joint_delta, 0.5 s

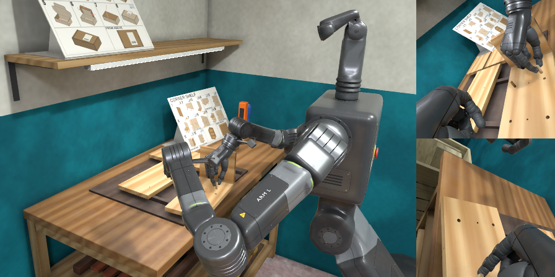R joints 42 32 -51 115 52 -75 4, 407 -44 90, 0 0 -100, 53 85 0, 0, tips 16 37 123, 16 55 125, 7 44 67, -10 42 59, -22 41 54. L joints 35 57 -32 119 80 -57 -15, 429 170 164, 14 -22 -97, -53 81 -26, 12, tips 17 -28 107, 18 -66 108, 6 -43 74, -10 -40 66, -21 -39 60. Torso joints 313. Base. Camera -106 1038 689, 43 -84 -34, -88 -47 3

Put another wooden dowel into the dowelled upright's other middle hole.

R487503495501483517495500t501504499i500496498m500500500r499500499l501500499 L500500500500500500500501t500500500i500500500m500500500r500500499l500500500 B500500500
